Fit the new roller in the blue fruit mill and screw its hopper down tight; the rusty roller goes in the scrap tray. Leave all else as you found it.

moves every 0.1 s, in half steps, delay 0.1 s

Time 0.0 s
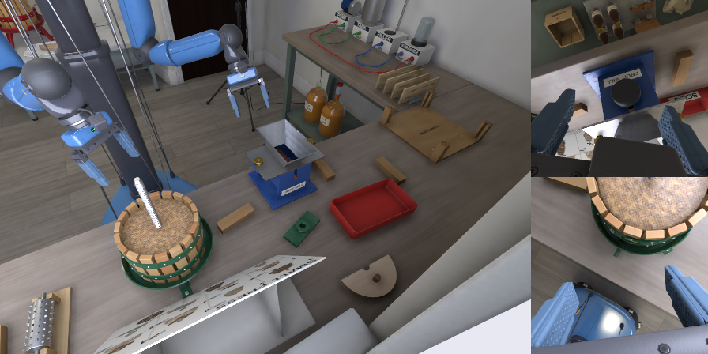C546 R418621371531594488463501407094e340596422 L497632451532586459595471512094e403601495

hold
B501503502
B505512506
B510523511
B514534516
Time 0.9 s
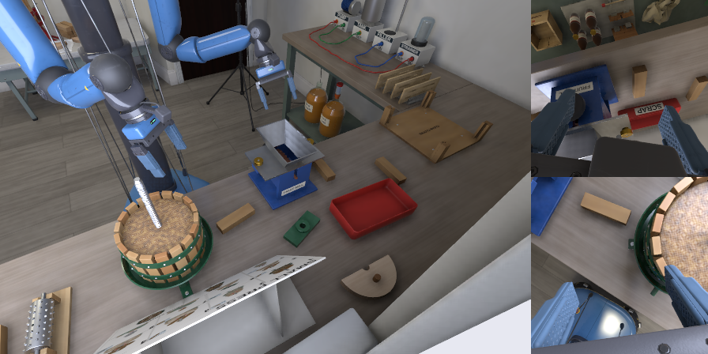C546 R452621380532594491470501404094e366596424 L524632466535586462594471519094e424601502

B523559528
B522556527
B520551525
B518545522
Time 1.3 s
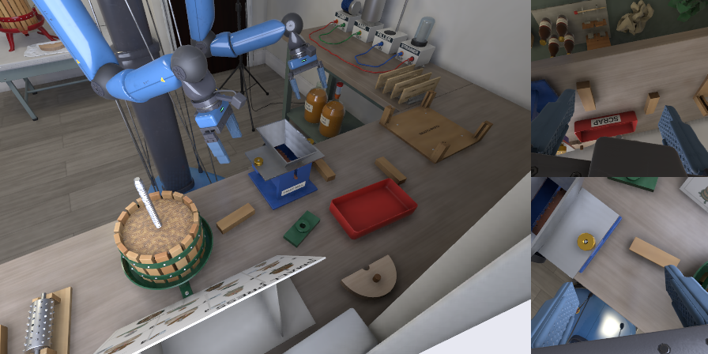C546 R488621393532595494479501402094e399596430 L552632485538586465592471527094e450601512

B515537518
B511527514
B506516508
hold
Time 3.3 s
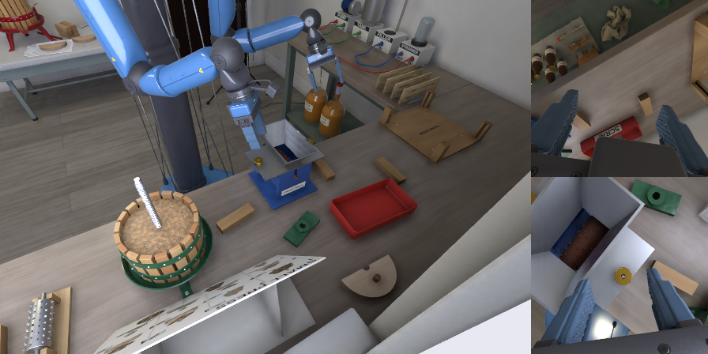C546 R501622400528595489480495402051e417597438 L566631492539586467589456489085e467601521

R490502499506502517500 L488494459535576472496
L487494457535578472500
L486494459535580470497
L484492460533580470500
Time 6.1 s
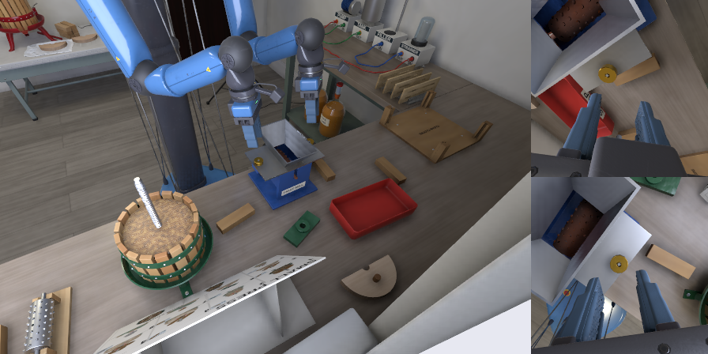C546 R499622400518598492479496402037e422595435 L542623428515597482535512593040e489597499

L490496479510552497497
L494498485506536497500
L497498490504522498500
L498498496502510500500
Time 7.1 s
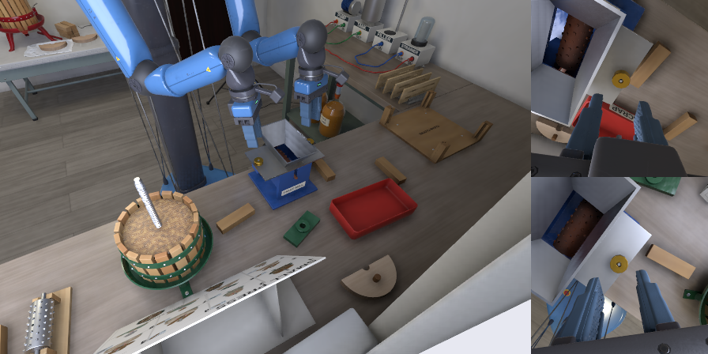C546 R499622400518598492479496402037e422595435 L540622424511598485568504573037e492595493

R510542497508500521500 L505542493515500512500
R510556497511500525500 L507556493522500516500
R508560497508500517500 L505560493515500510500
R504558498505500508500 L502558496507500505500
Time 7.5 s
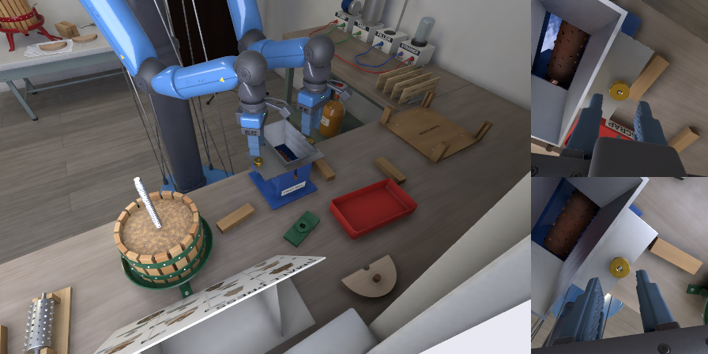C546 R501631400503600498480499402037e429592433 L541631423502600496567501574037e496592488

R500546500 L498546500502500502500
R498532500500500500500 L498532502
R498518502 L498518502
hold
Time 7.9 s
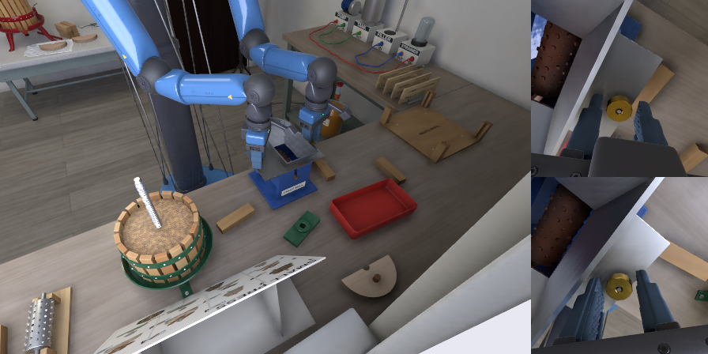C546 R501641399499600500480500402037e430592432 L541641422500600500567500574037e496592487

hold
R500500498500500500463 L500500500500500500463
hold
L498498500
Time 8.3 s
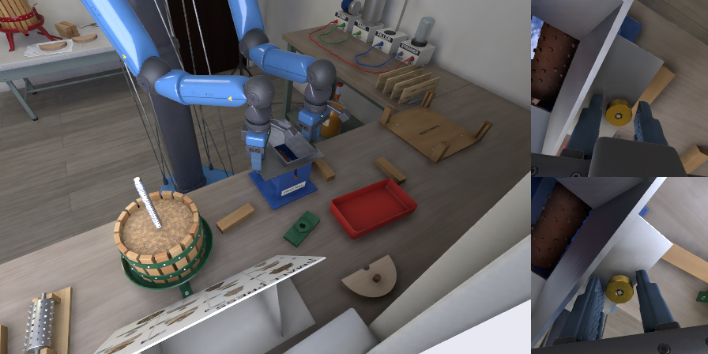C546 R501642399499600500480500402037e429592432 L541642422500600499567500574037e496592488

R500498502
hold
hold
R500498500498492500500 L500498500500492500500
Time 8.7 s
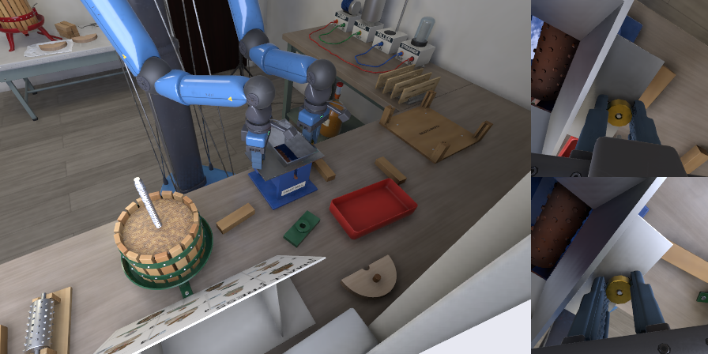C546 R501642399499600500480500402027e429592432 L541642422500600499568500574026e496592488

R500498500498454500500 L500498500500454500500
R500498500500412500500 L500498500500412500500
R500498500500394500500 L500498500500394500500
R500498500500392500500 L500498500500392500500
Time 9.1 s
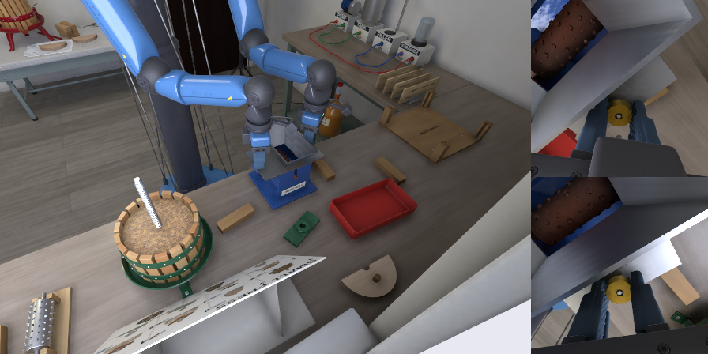C546 R501642399499600500524500403027e430592432 L541642422500600499529500596026e496592488

R500498500500390500500 L500498500500390500500
R500498500500390498500 L500498500500390500500
R500498500500390498500 L500498502500390500500
R500498500500390500500 L500498502500390500500
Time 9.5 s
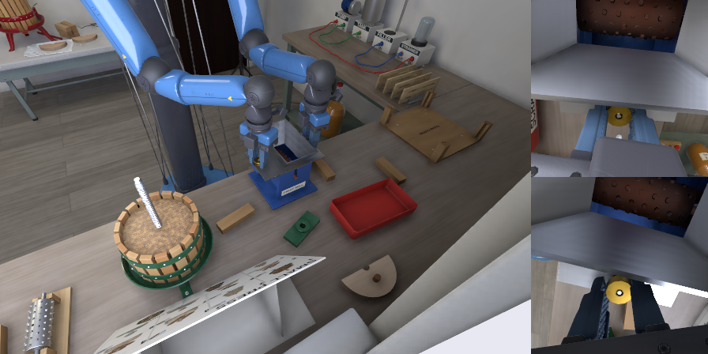C546 R501642399500600500588500452027e429592432 L541642422500600500449500586026e496592488

R500498500500392500500 L500498502500390500500
R500498500500392498500 L498498502500392500500
R500498500500390498500 L498498502500392500500
R500498500500390500500 L498498502500390500500
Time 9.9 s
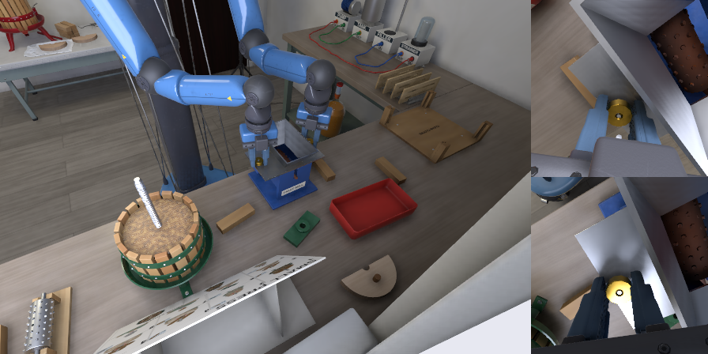C546 R501642399500600500594500533027e429592432 L541642422501600500402500520026e496592487

R500498500500390500500 L498498502500390500500
R500498500500390498500 L498498502500390500500
R500498500500392498500 L498498502500390500500
R500498500500392500500 L498498502500390500500
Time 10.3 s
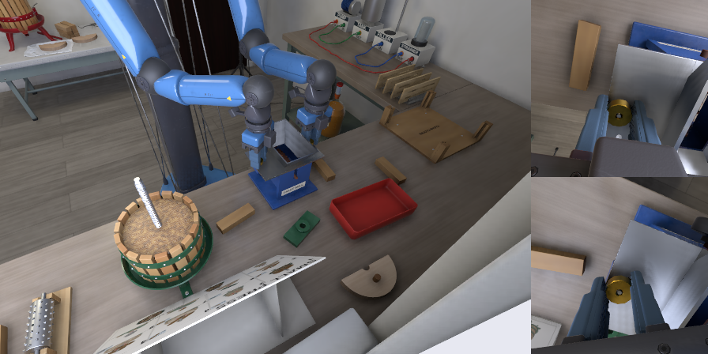C546 R501642399500600500539500592027e429592432 L542642422500600500419500441026e496592487

R500498500500390500500 L498498502500390500500
R500498500500390500500 L498498502500392500500
R500498500500390500500 L498498500500392500500
R500498500500390500500 L498498500500390500500
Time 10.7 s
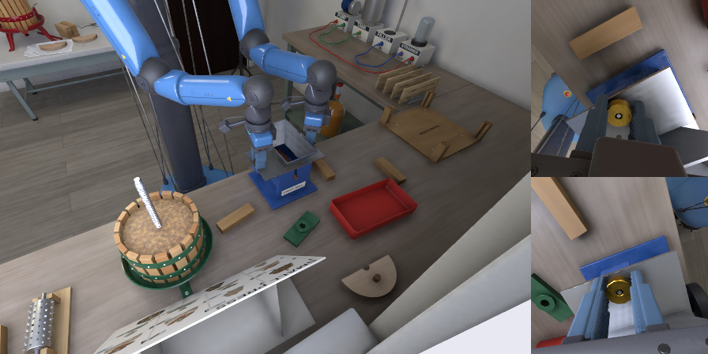C546 R501642399500600500458500591026e429592432 L542642422500600501489501401026e496592487

R500498500500390500500 L498498500500390500500
R500498500500390500500 L498498500500390500500
R500498502500392500500 L498498500500390500500
R500498502500392500500 L498498500500390500500
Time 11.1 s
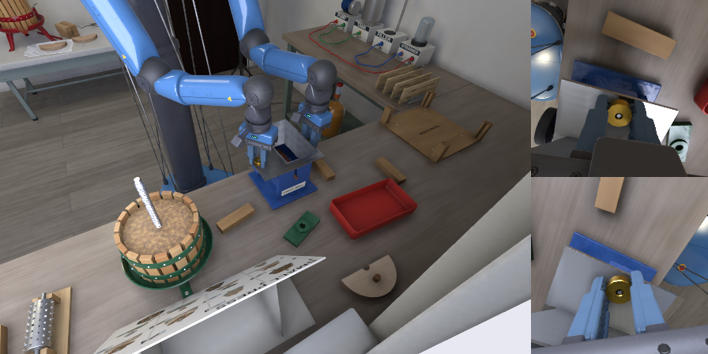C546 R501642399500600500405500530026e429592432 L542642422499600500567501426026e496592487

R500498500500390500500 L498498500500392500500
R500498500500390500500 L498498500500392500500
R500498500500390500500 L498498500500390498500
R500498500500398500510 L498498500500398498510
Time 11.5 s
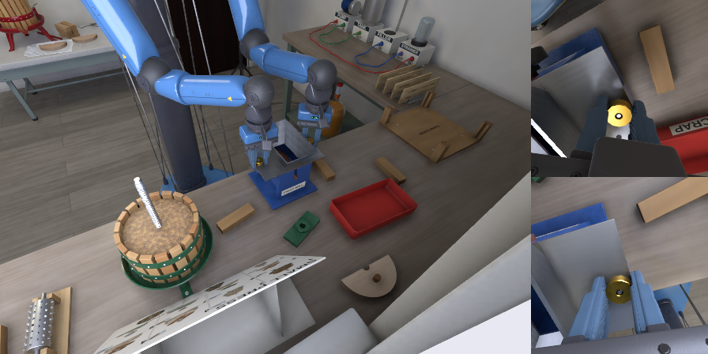C546 R501642399500600500413500450026e429592432 L541642422499600500600501499026e496592487

R500498500500436500508 L498498500500438500508
L498498500500478500500
hold
hold
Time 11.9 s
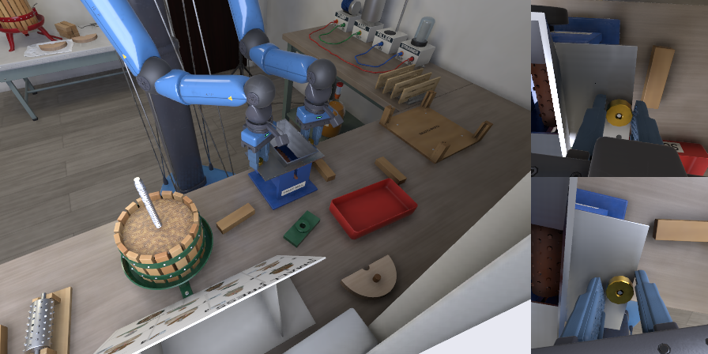C546 R502642399500600500439500421035e430592432 L541642422500600500593500537035e496592488

hold
R498500500500508500500 L500498500500508500500
R498500500500546500500 L502500500500546500500
R500500502500588500500 L500500500500588500500
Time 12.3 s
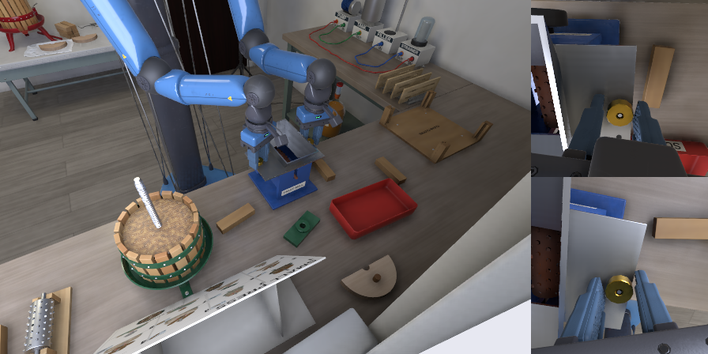C546 R501642399500600500433500425034e429592432 L541642422500600500595500530034e496592488

R500500502500606500500 L500498502500606500500
R500498500500608500500 L500498502500608500500
R500498500500608500500 L500500500500608500500
R500500500500610500500 L500500500500610500500
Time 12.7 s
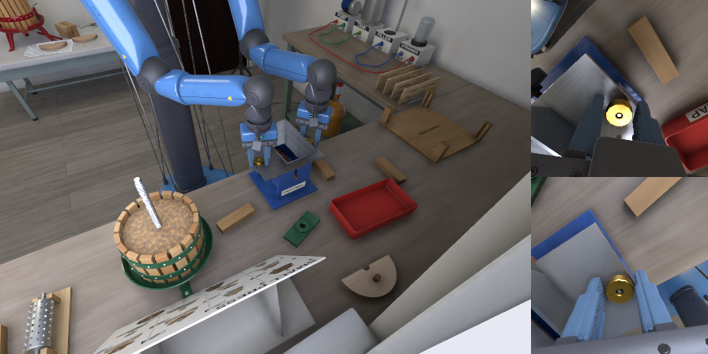C546 R501642399500600500400500495034e429592432 L541642422500600500589500454034e496592488

R500500500500610500500 L500500500500610500500
R500500500500610500500 L500500500500610500500
R500498500500608500500 L498498500500608500500
R500498500500608500500 L498498500500608500500
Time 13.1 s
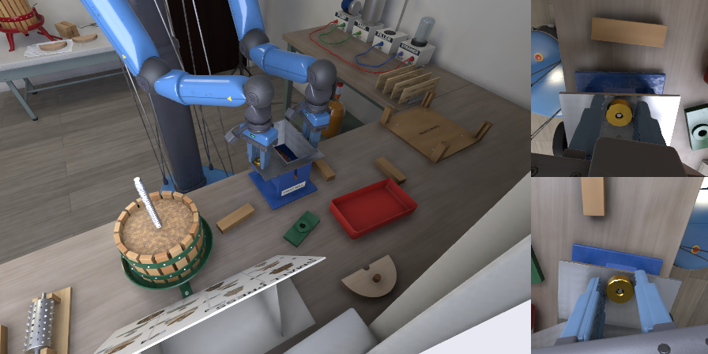C546 R502642399500600500429500571034e429592432 L541642422500600500525500403034e496592487

R500500500500610500500 L500500500500610500500
R500500500500610500500 L500500500500610500500
R498500500500610500500 L500498502500610500500
R498498500500610500500 L500498502500610500500
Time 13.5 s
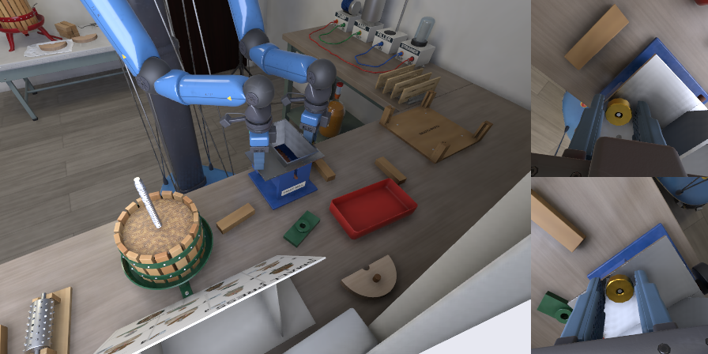C546 R502642399500600500505500600034e429592432 L541642422500600500445500416034e496592487

R500498502500608500500 L500500500500608500500
R500500502500608500500 L500500500500608500500
R500500500500610500500 L500500500500610500500
R500500498500610498500 L500500500500610500500
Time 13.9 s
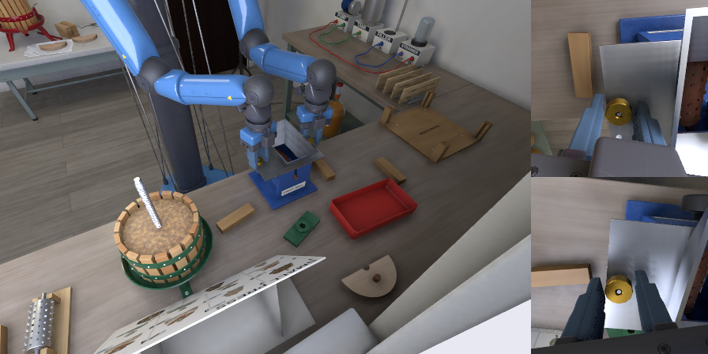C546 R501642399500600500577500564034e429592432 L541642422500600500401500484034e496592487

R500498500500608498500 L500500500500610500500
R498500500500608500500 L500498500500608500500
R500500500500610500500 L500498500500608500500
R500500500500610500500 L500498500500610500500
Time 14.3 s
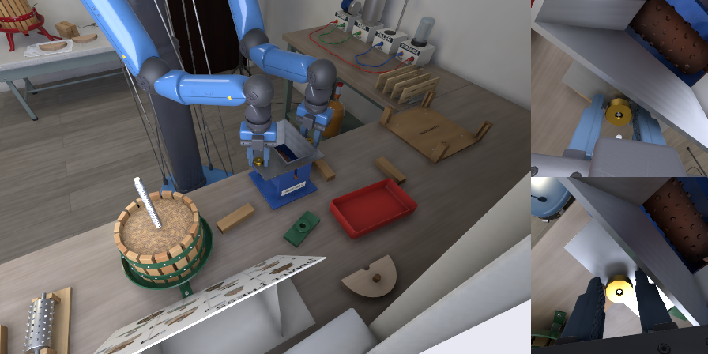C546 R501642399500600499599500486034e429592432 L541642422500600500422500562034e496592487

R500498500500610500500 L498500500500610500500
R500498500500610500500 L498500500500610500500
R500500500500608500500 L500500500500608500500
R498500500500608500500 L500500500500608500500
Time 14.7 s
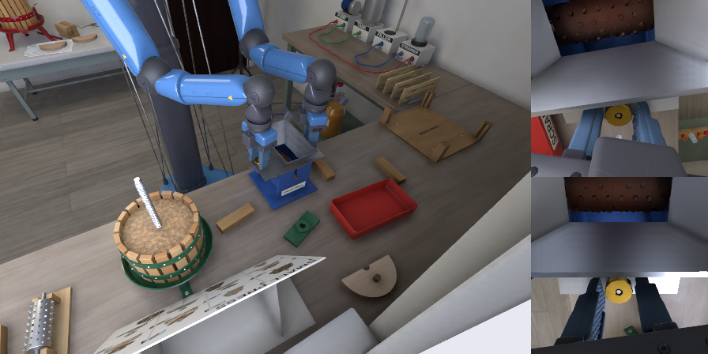C546 R502642399499600499556500417034e429592432 L541642422500600500494500600034e496592487

R498498500500610500500 L500498500498610500500
R500498502500602500500 L500498500498602500500
R500500502500564500500 L500500502500564500500
hold
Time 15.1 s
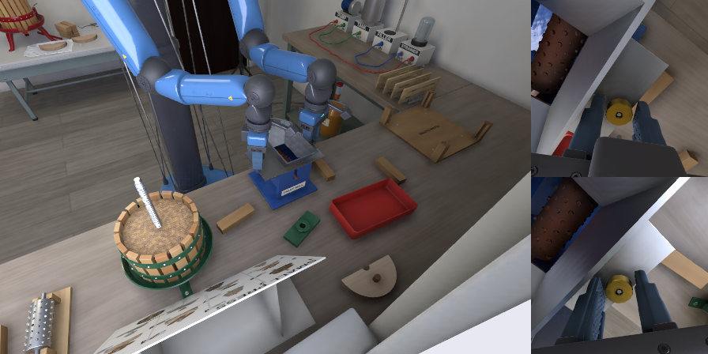C546 R501642399499600500484500401034e430592432 L541642422500600500564500577034e496592488

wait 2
R500498500500500500466 L498498500500500500466
hold
L500500500
R500500500
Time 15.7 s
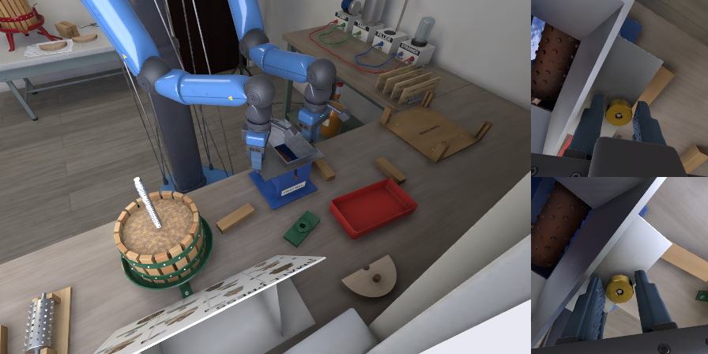C546 R501642399499600500480500402034e430592432 L541642422500600500567500574034e496592488

hold
hold
R500500500500474498500 L500500500500474500500
R500500500500430498500 L500498500500430500500
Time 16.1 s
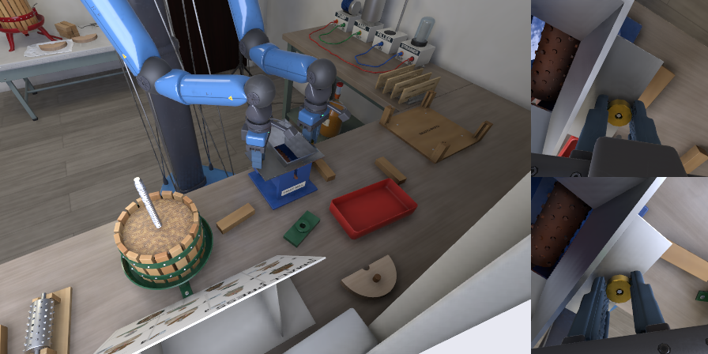C546 R501642399499600500482500402026e430592432 L541642422500600500565500576026e496592487

R500500500500402500500 L500498500500402498500
R500500500500392500500 L500500500500394498500
R500500500500390500500 L500500500500390500500
R500500500500392500500 L500500500500390500500
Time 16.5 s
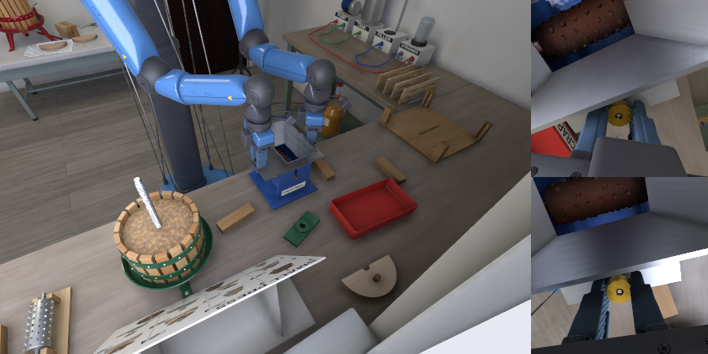C546 R501642399500600500553500415026e429592432 L541642422500600500499500600026e496592488

R500500500500392500500 L500498502500390500500
R500500500500390500500 L500498502500390500500
R500500500500390500500 L500498502500390500500
R500500500500390500500 L500500502500390500500
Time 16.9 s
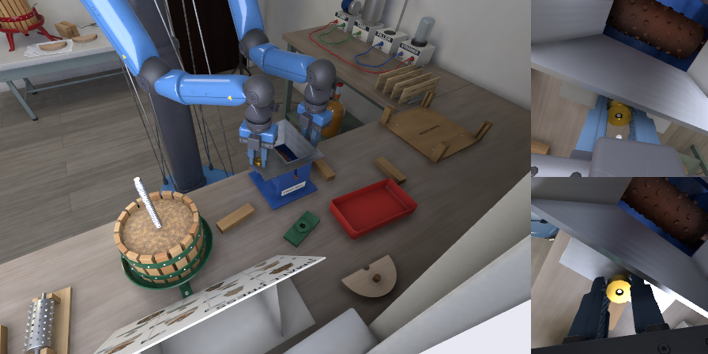C546 R501642399500600500598500482026e429592432 L541642422500600500425500566026e496592487

R500500500500390500500 L500500502500392500500
R500500500500390500500 L500500502500392500500
R500500500500392500500 L498498502500390500500
R500500500500392500500 L498498502500390500500
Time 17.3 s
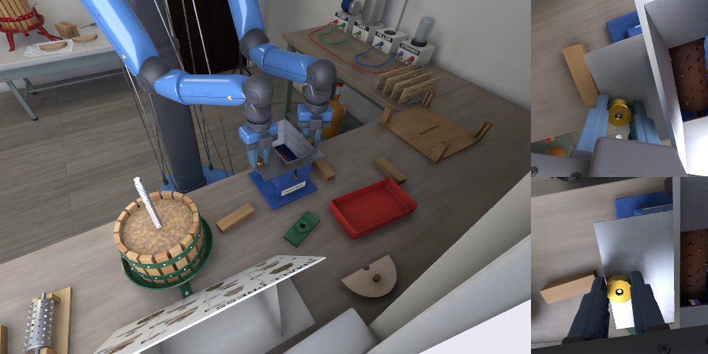C546 R501642399500600500580500561026e429592432 L542642422500600500401500489026e496592487

R500500500500390500500 L498498502500390500500
R500500500500390500500 L498500502500390500500
R500500500500390500500 L498500502500390500500
R500500500500390500500 L498498502500390500500
